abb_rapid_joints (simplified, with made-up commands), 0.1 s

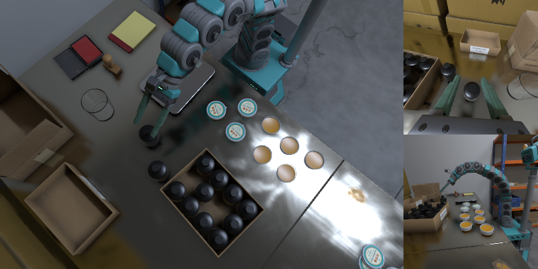R joints 29 3 -16 13 -133 -21 -14, 707 59 932, 75 7 -66, 9 -100 0, 50. Torso joints 212. Camera 793 341 1653, -23 -20 -95, -67 74 1
MoveAbsJ [28.8,2.8,-16.4,13.4,-132.9,-21.4,-14.2], v10, fine, tool0;
g_MoveTo 49.8;
Set_torso [212.0];

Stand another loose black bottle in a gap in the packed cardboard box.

MoveAbsJ [29.3,2.8,-16.4,13.5,-133.0,-21.2,-14.3], v100, fine, tool0;
